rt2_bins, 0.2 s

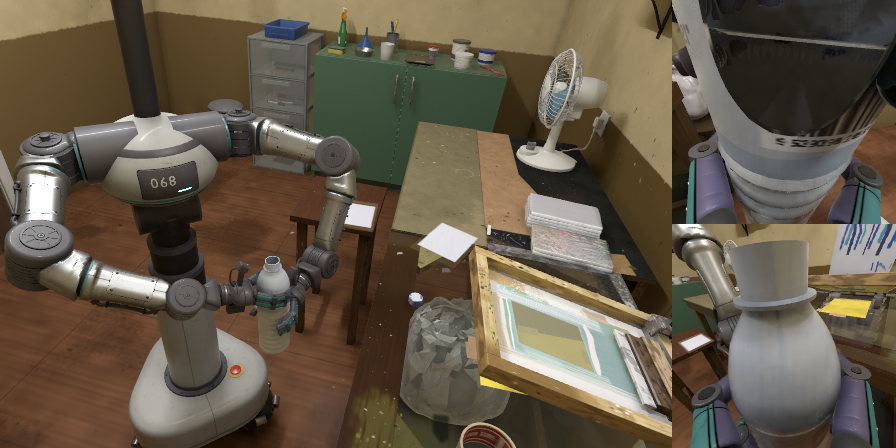R 370 123 105, 9 98 -17, 100 -9 0, 39, tips 0 -26 95, 8 24 96, -8 25 96. L 376 91 40, 42 -88 -21, -90 -43 0, 55, tips 0 34 95, 8 -32 97, -8 -33 97. Camera 905 -120 641, -70 46 -55, 51 86 6

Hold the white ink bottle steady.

0 128 128 128 128 128 128 181 128 128 128 128 128 128 128 128 128 128 128 128 128 128 128 35 128 131 128 128 126 128 128 126 128
